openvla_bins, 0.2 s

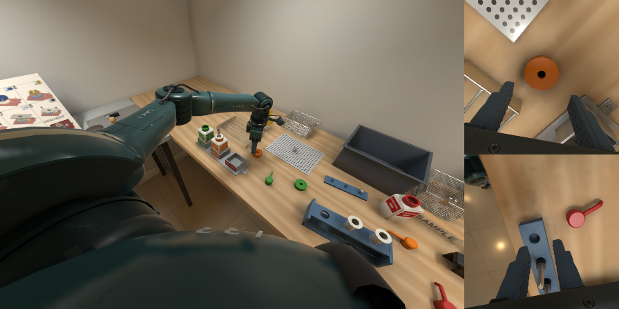R 474 335 268, -1 68 74, 71 -51 48, 28. L 104 -41 702, 0 69 72, -27 70 -67, 65. Base. Camera 541, 0 -69 -73

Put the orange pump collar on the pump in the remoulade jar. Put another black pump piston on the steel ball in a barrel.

144 148 111 128 127 127 64 138 136 136 128 123 121 152 128 128 128
